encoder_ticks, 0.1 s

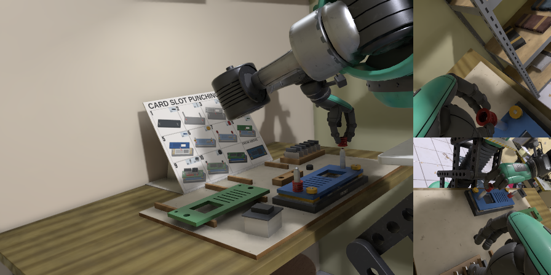R joints 92 43 -91 34 116 -115 -134, 502 -412 1011, 0 -1 -100, -65 76 0, 30, tips 15 25 124, 24 69 125, 6 69 125, -10 41 66, -21 39 60. L joints 71 6 -84 93 83 -59 -23, 308 -202 939, -3 -1 -100, 26 97 -2, 19, tips 15 -30 124, 23 -63 125, 6 -64 125, -10 -42 56, -22 -42 51. Torso joints 305. Base. Camera -220 815 1178, 72 -67 -18, -69 -72 -9
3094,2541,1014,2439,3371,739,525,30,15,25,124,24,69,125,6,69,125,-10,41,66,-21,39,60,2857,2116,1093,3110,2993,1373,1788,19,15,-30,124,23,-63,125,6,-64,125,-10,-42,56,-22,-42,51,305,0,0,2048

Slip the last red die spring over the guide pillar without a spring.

3094,2541,1014,2439,3371,739,525,30,15,24,124,24,69,125,6,69,125,-10,41,66,-21,39,59,2848,2116,1086,3103,2987,1381,1780,4,16,-39,122,23,-58,124,6,-59,123,-10,-42,57,-21,-42,51,305,0,0,2048
